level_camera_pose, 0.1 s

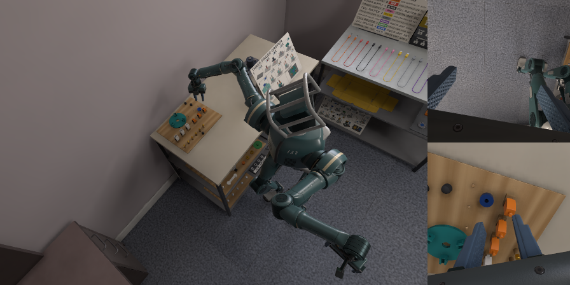R -316 1419 1190, -2 99 -13, 99 0 -16, 37. L 309 1170 145, 0 100 0, -65 0 76, 110. Base. Camera 1548, -13 85 50, 99 15 0
R421855548498599487599500484037 L577792286500600500435500576110 B500500500

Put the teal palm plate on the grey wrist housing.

R407859539497598482599500484037
